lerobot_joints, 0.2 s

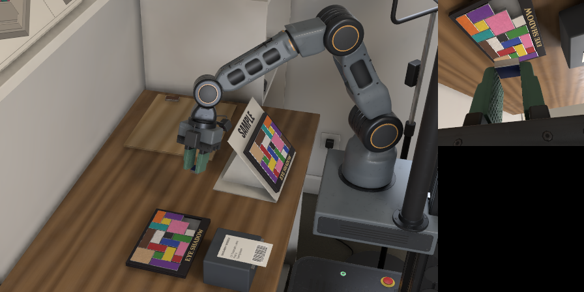R joints -27 19 99 21 50 -61, 477 272 181, 8 35 -93, -97 24 1, 22. Torso joints 415. Base. Camera 110 1479 1111, 20 -80 -57, -97 -25 1
{"j1.pos": -27.2, "j2.pos": 19.3, "j3.pos": 98.5, "j4.pos": 20.8, "j5.pos": 50.3, "j6.pos": -60.5, "grip.pos": 24, "t1.pos": 414.6, "forward.pos": 0.0, "left.pos": 0.0, "turn_left.pos": 0.0}

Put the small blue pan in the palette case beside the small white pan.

{"j1.pos": -29.7, "j2.pos": 26.0, "j3.pos": 98.1, "j4.pos": 23.9, "j5.pos": 45.6, "j6.pos": -69.3, "grip.pos": 0, "t1.pos": 414.6, "forward.pos": 0.0, "left.pos": 0.0, "turn_left.pos": 0.0}
